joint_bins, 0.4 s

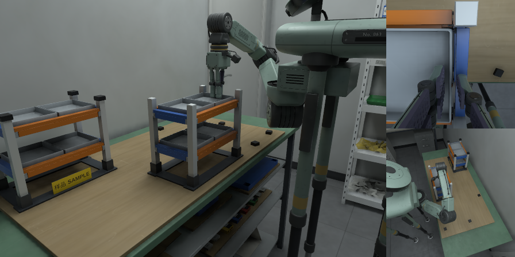R joints 58 113 -42 126 139 -108 88, 458 73 262, 0 2 -100, -2 -100 -2, 17. Torso joints 613. Base. Camera -86 964 461, 57 -76 -31, -80 -59 -1

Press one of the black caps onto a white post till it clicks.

131 130 139 109 133 109 118 121 128 128 128 128
